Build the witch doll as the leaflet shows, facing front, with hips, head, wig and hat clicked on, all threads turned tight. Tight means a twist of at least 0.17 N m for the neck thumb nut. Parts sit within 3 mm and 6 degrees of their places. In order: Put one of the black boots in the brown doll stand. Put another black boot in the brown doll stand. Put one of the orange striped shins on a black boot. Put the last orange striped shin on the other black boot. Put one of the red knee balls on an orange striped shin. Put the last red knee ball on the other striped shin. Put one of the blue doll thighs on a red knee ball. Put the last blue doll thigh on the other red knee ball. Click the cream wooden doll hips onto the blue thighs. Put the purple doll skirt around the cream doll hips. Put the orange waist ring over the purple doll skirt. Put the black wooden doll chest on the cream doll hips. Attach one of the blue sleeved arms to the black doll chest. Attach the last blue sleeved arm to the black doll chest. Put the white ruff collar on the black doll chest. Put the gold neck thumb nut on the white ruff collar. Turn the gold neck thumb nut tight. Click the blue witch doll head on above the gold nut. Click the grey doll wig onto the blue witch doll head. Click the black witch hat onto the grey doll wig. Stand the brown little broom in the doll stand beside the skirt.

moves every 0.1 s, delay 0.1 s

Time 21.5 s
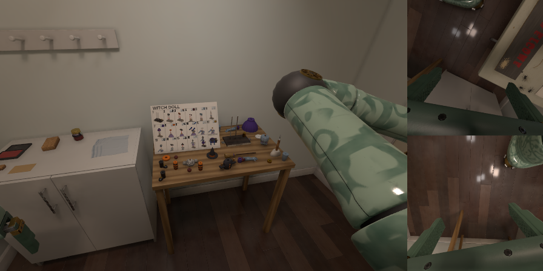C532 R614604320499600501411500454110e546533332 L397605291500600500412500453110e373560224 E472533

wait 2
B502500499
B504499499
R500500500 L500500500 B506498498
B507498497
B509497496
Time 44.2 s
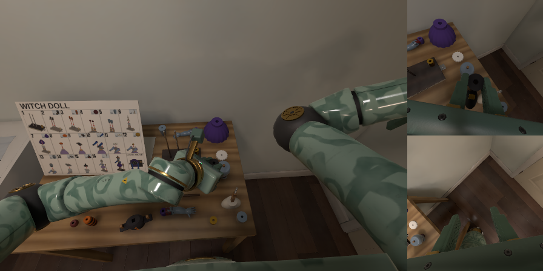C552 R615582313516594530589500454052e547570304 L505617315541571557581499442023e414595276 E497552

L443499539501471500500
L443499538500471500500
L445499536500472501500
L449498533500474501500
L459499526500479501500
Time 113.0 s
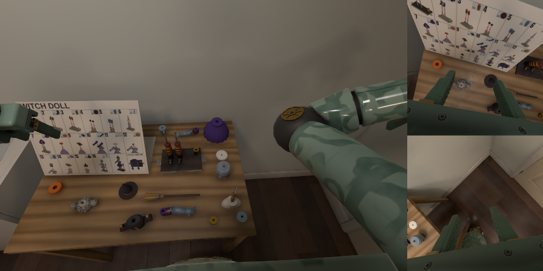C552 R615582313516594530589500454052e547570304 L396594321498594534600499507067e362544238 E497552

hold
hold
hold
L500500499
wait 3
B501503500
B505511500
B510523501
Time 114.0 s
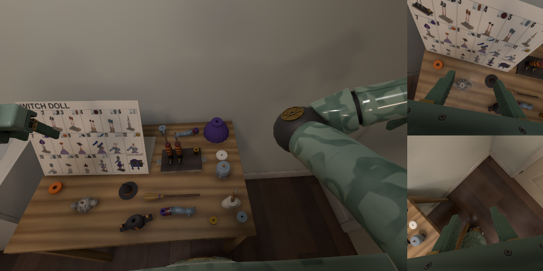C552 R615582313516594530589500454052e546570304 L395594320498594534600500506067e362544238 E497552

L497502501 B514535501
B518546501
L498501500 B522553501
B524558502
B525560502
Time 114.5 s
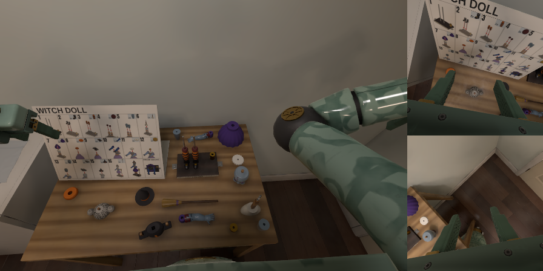C552 R615582313516594530589500454052e547570305 L395594321498594535600500506067e362544238 E497552

B524560501
B523557501
B520551501
B517542501
B513531501
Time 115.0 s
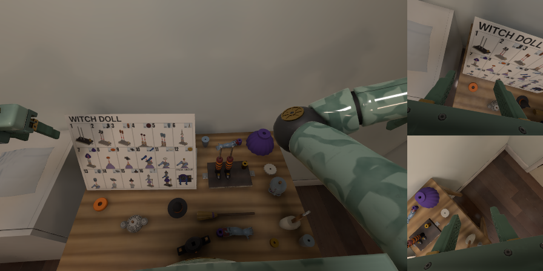C552 R615581313516594530589500454052e547570304 L395594320498594534600500506067e363544238 E497552

B508519501
hold
hold
hold
hold
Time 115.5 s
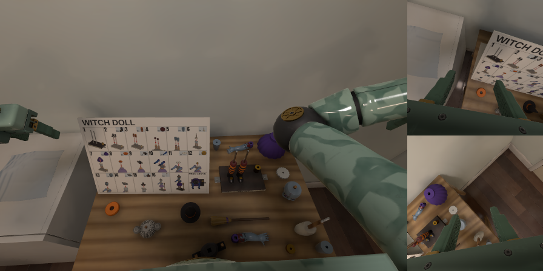C552 R615581313516594530589500454052e547570304 L395594320498594534600500506067e363544238 E497552

hold
hold
hold
hold
hold
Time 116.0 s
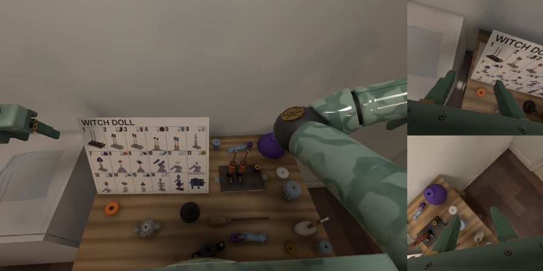C552 R615582313516594530589500454052e547570304 L395594320498594534600500506067e362544238 E497552

R502502499500501499500
R506504498500501498500
R511507497500502497500
R514509496500502495500
R517512495500503494500e513528487
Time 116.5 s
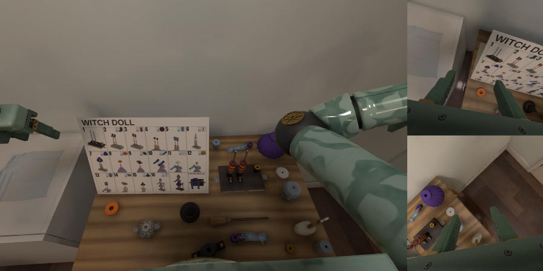C552 R617583313519594530588498452052e548573303 L395594320498594534600500506067e362544238 E497552

R520513493499503493500e517533483
R522514492499502492500e519535479
R524515491500501490500e520537474
R525515489499500489500e523539468
R524515489499499489500e525539462
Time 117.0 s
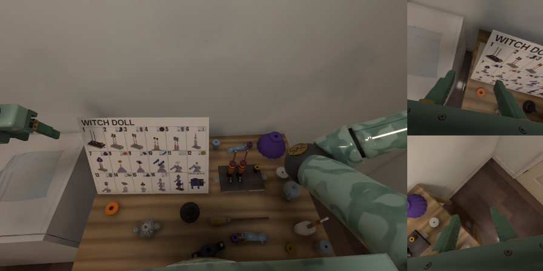C552 R626590310531591528585487449052e557590294 L395594320498594534600500506067e362544238 E497552

R523515489499498489500e528538455
R520515489498496490500e529535449
R517516489497493491500e530530444
R513517489497491492500e531525439
R508519489496489493500e532519436
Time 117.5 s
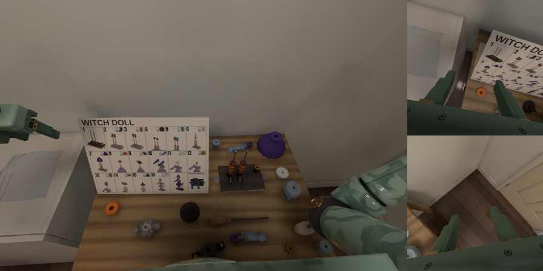C552 R639599304548584526583467454052e571608270 L395594320498594534600500506067e362544238 E497552

R502521490495488496500e532512435
R497523489494487498500e532504435
R492524488494487501500e532496436
R487526486495488504500e532489438
R482527485495489507500e531483442
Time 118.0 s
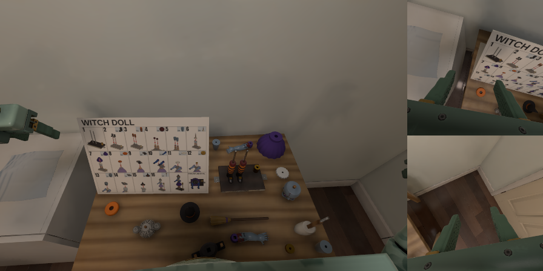C552 R639610298548583528588458476052e588613236 L395594320498594534600500506067e362544238 E497552

R478527482493490510500e529478448
R475527478492491512500e527473453
R473527474491492513500e525471458
R472525472490494513500e523470464
R473522470490496513500e521470471
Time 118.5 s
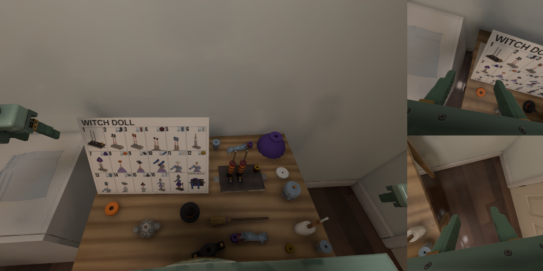C552 R627624288528593524596472497052e602601209 L395594320498594534600500506067e362544238 E497552

R474519470490497512500e519470476
R477516471490498511500e516474482
R480512473491499510500e513477487
R483509477492500508500e511480490
R486506482493500506500e509484493
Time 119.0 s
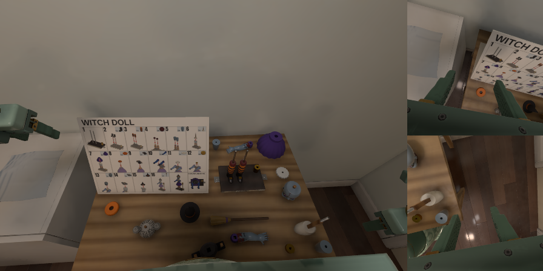C552 R614634273507599508600492505052e611587197 L395594320498594534600500506067e362544238 E497552

R490504487495500505500e506489496
R495502492e503494498
R499501496499500501500
R500500499
hold
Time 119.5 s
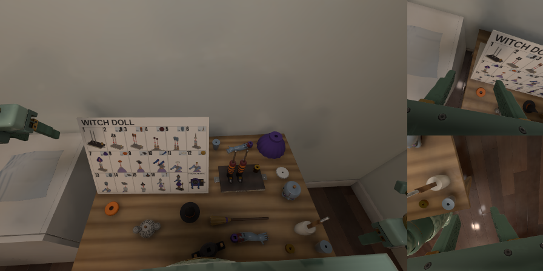C552 R610636267500600500600500505052e613582194 L395594320498594534600500506067e362544238 E497552

hold
R490508500
R478517499
R467526498e483519500
R463529497500501500500e477523500
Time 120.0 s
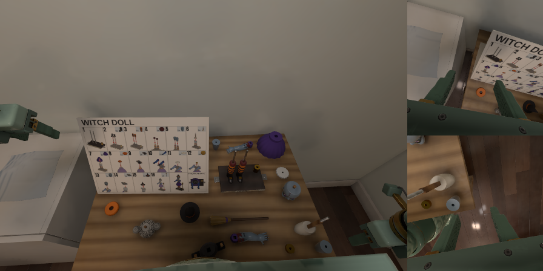C552 R604641267500600500600500505052e612584195 L395594320498594534600500506067e362544238 E497552

R467526497e479520500
R475519498e484514500
R486510499e491507500
Re497502500
hold
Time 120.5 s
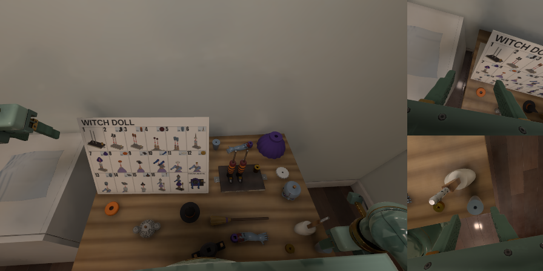C552 R591651266500600500600500504052e603593195 L395594320498594534600500506067e362544238 E497552

hold
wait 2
R501510499
R501520499
R501525499e488508499
R500525499e488508500
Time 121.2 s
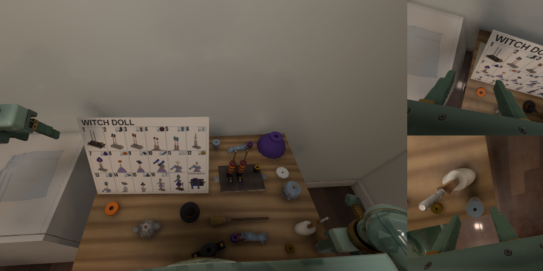C552 R591655266500600500600500504052e602594194 L395594320498594534600500506067e362544238 E497552

R500522499e491507501
R500518499e494505501
R500511500e496503501
hold
hold
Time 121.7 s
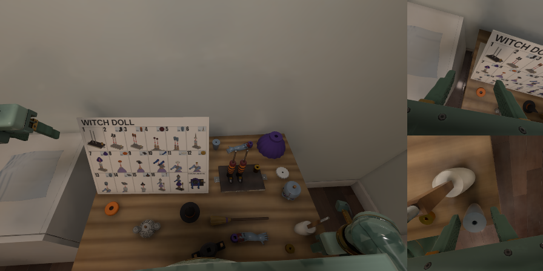C552 R591665266500600500600500504052e598597195 L395594320498594534600500506067e362544238 E497552

hold
R500499500500500500460
R500500500500500500460
R500500500500499500462
hold
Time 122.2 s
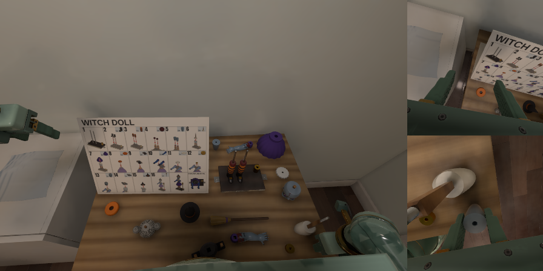C552 R591665266500600500600500504033e597597195 L395594320498594534600500506067e362544238 E497552

R500500499500500500500
hold
hold
hold
R499487500
R493475500
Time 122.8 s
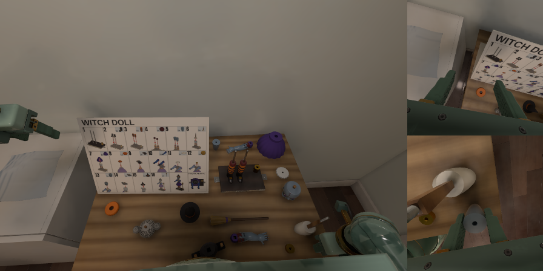C552 R591665266500600500600500505033e598597195 L395594320498594534600500506067e362544238 E497552

R475472499e497501499
R456475499e486511503
R446477506499497500500e481521514
R446477517499494500500e480528529
R455474531499490501500e483532548
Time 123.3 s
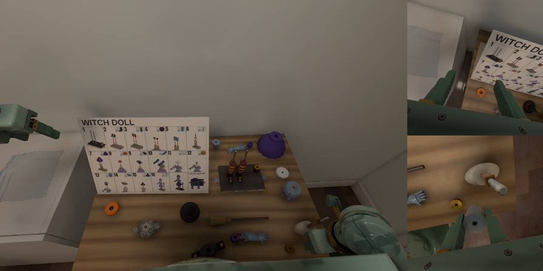C552 R576653266500600500600500506033e594600196 L395594320498594534600500506067e362544238 E497552

R465471544500486501500e507524571
R471469551500483501500e537504595
R475469552500483500500e549482608
R477469551499484501500e538468606
R476469551499485501500e520463596
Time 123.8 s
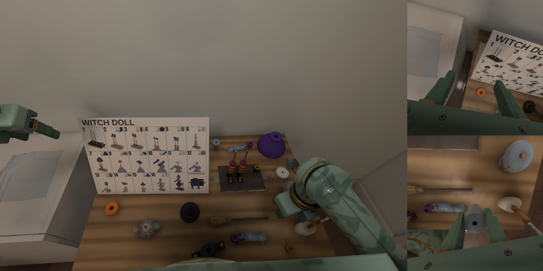C552 R556638288501600500595499531033e602606236 L395594320498594534600500506067e362544238 E497552

R475468551499485501500e505461584
R476468552500484501500e493463571
R476469550500484502500e485467559
R477472546500485502500e480474547
R481477537500488501500e481479535
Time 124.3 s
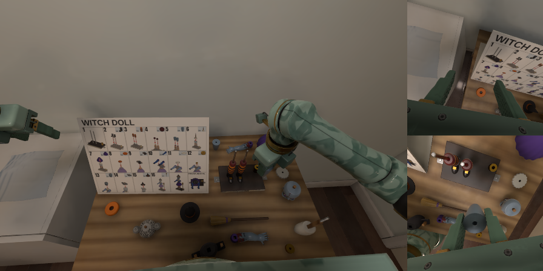C552 R544622314501600500582499557033e604587278 L395594320498594534600500506067e362544238 E497552

R486483527500492501500e486483524
R493490514500496501500e494490512
hold
hold
hold
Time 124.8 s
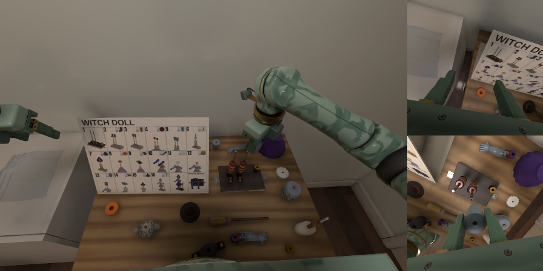C552 R538615326500600499574500568033e598580289 L395594320498594534600500506067e362544238 E497552

R494501505
R489501509
R490504507
R495506503
R500508500
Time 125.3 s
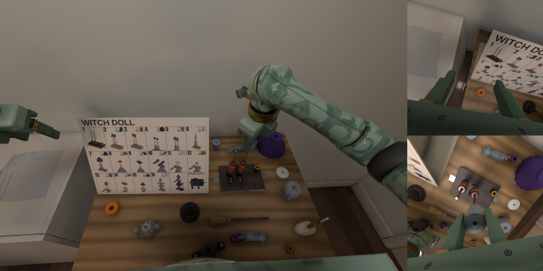C552 R535616328500600499574500568033e595580291 L395594320498594534600500506067e362544238 E497552

R501507500
R500505500
hold
hold
hold
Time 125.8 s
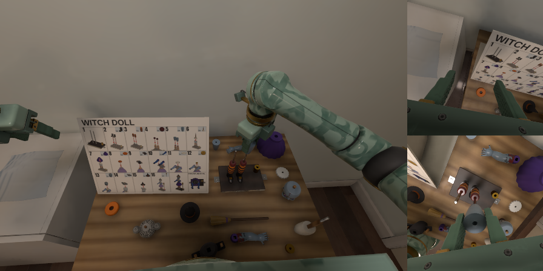C552 R535619328500600499574501568033e594583290 L395594320498594534600500506067e362544238 E497552

R500510499
R500520499
R500528499
R501530499
R501528499501499500500e492521485
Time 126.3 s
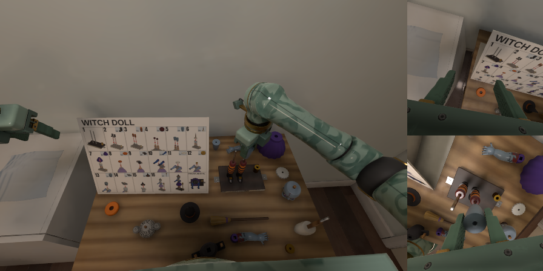C552 R535628328500600499574501567033e592588286 L395594320498594534600500506067e362544238 E497552

R500522499e493516488
R500513499e495509493
R500504500500500500513
hold
hold
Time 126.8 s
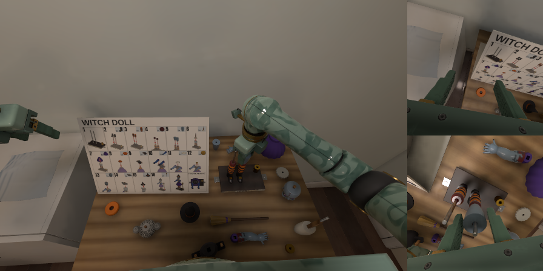C552 R535635328500600500573500568046e589594282 L395594321498594535600500506067e362544238 E497552

hold
hold
hold
hold
R500486500
R500471501500502500500
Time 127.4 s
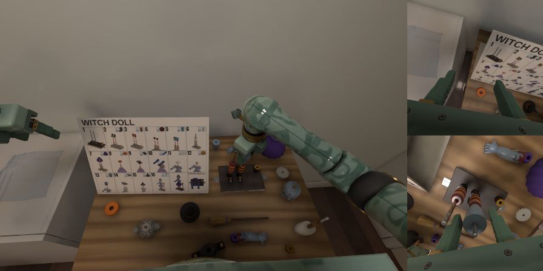C552 R535635328500600500573501568046e589594282 L395594320498594534600500506067e362544238 E497552

R498456504501508500500
R495447507500515501500
R491442513500527503500
R488447519500538504503
R487469521500545505500e494473518
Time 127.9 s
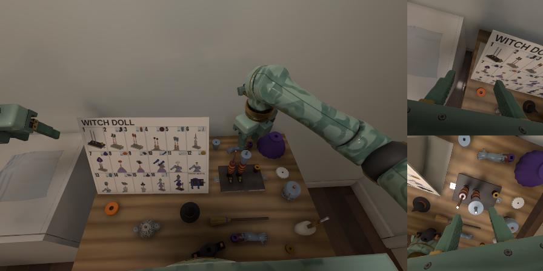C552 R533613331498600501586501551046e593579293 L395594320498594534600500506067e362544238 E497552

R486492521499547505500e490492509
R486517521498548505500e486509502
R486532522498547505500
R487540521498547506500
R487541521497547506500
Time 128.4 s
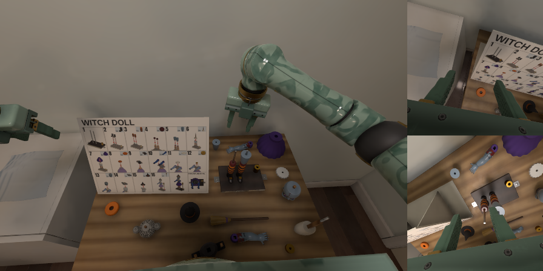C552 R526610341491600502597509478049e587575298 L395594320498594534600500506067e362544238 E497552

R487541521496547506500
R486541521496547506503
R486542521495547506500
R486541520494546507500
R487540520494544507500
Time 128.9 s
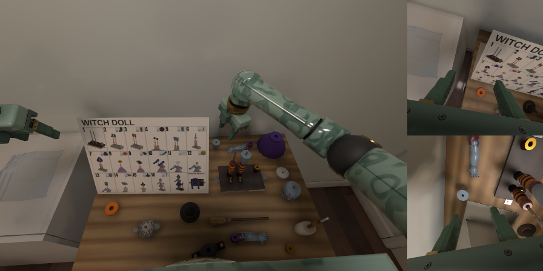C552 R518633354482598505538511408052e577583296 L395594320498594534600500506067e362544238 E497552

R489537518494541506500
R491530515495533505500
R493521510497524504500
R496510505499513502500
R499504501
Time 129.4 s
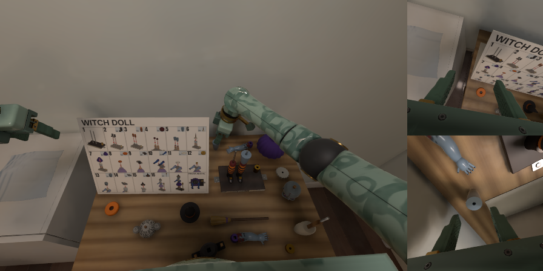C552 R513649363475597507474501404052e563586297 L395594320498594534600500506067e362544238 E497552

R501500500500500500500
hold
hold
R498509500
R496518500
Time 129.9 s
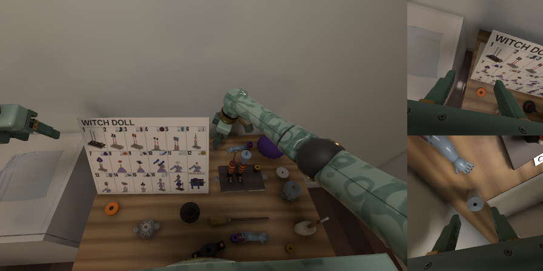C552 R512650363475597508470500405052e562586297 L395594320498594534600500506067e362544238 E497552

R496524499
R497524500
R498522500
R500517500
R500510499
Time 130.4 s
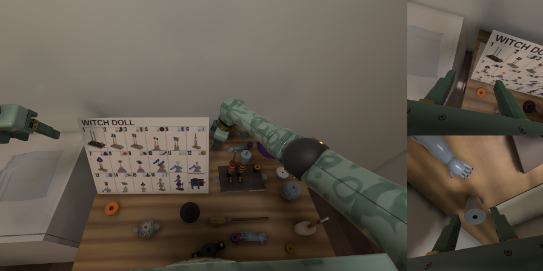C552 R511662364475597507470500405052e553585297 L395594320498594534600500506067e362544238 E497552

hold
hold
R501499500500500500460
R501500499500500500460
R500500500500500500460
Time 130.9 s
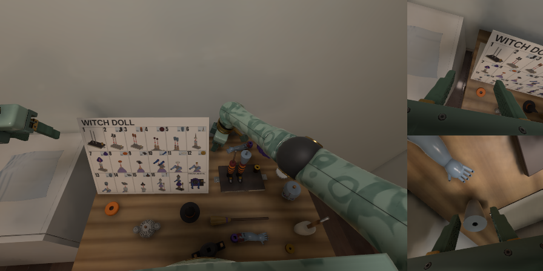C552 R511664363475597508470500405050e551584297 L395594320498594534600500506067e362544238 E497552

R500500499500500500490
R500500499500500500490
R500500500500500500490
hold
hold
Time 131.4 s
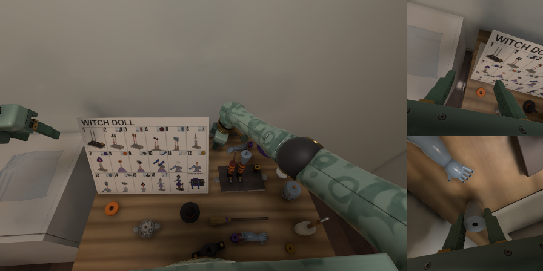C552 R511664363475597508470500405031e551584297 L395594320498594534600500506067e362544238 E497552

hold
hold
hold
R500487499
R501472497500499500500
R504458488500495500500
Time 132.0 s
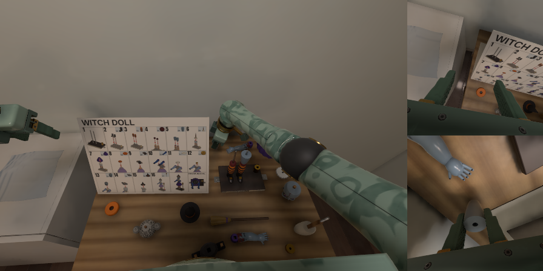C552 R511661363475597508470500405031e553585297 L395594320498594534600500506067e362544238 E497552

R507450477500490501500
R510446468499486501500
R511446464499485500500
R511446463499484500500
R511446463498484500500
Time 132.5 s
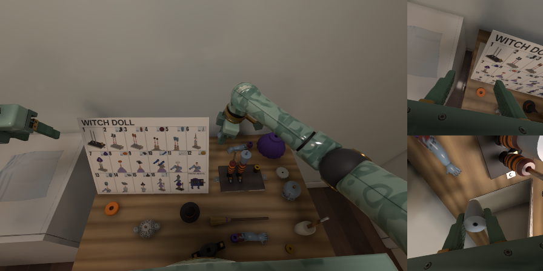C552 R515635349474597504490502401031e575589292 L395594320498594534600500506067e362544238 E497552

R512450463498484500500
R513456462498483500500
R511472465498485500500
R509487471498488500500
R505496482499492500500
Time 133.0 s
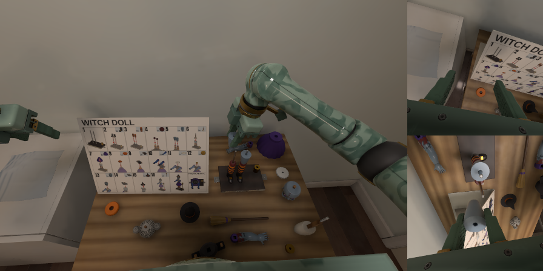C552 R521615331475597496517501401031e591582292 L395594320498594534600500506067e362544238 E497552

hold
hold
hold
R504501500
R506502500
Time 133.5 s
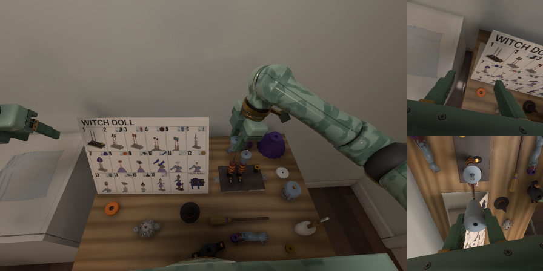C552 R522614328475597494522500402031e594581291 L395594320498594534600500506067e362544238 E497552

R505504500
R502506500
R501507499
R500506499
R501504500
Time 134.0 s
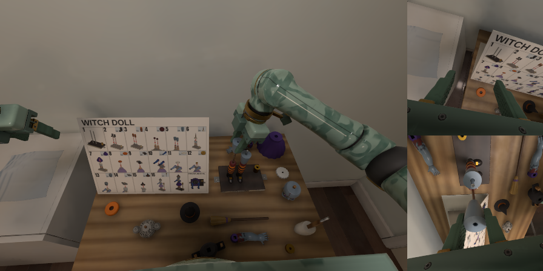C552 R524617328475597494522500402031e595582289 L395594320498594534600500506067e362544238 E497552

hold
hold
R501510500
R501521500
R500529499
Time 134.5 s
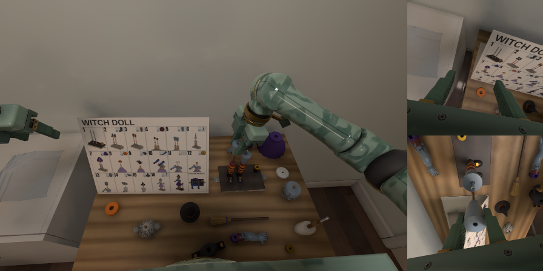C552 R524621328475597494522500402031e595584288 L395594321498594534600500506067e362544238 E497552

R500530499
R501529500
R501523500
R501513500
R501504500500500500513
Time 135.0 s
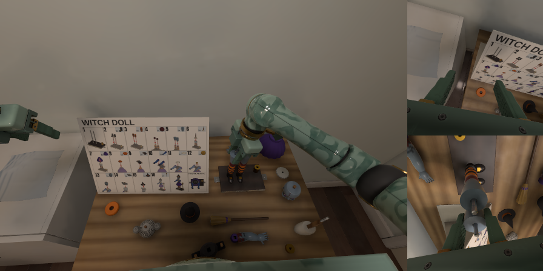C552 R524634328475597495522500402030e593591283 L395594320498594534600500506067e362544238 E497552

hold
hold
hold
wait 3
R500487500
R500471500
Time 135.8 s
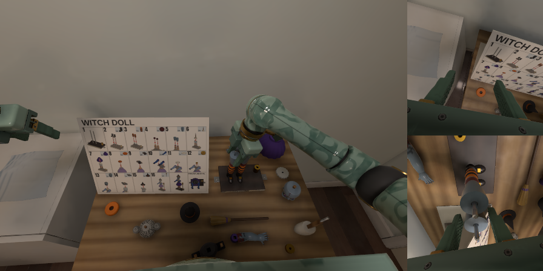C552 R524635328475597494522500402043e592591283 L395594320498594534600500506067e362544238 E497552

R500455500e507480515
R504450496500501498500e509474516
R517473480502502491500
R531503462503504483497
R539522452503504478500
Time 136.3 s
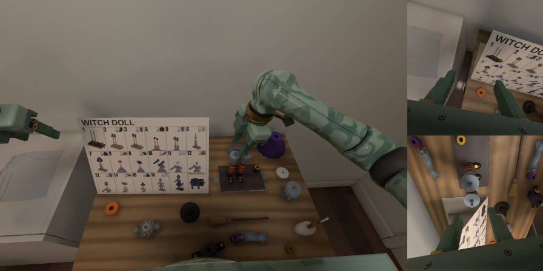C552 R525617326477597496521501402043e598581288 L395594320498594534600500506067e362544238 E497552

R541526451503504477497
R541527451503505477500
R540527450503505477500e512500490
R540526450502505477500e507502492
R541526451502504478497
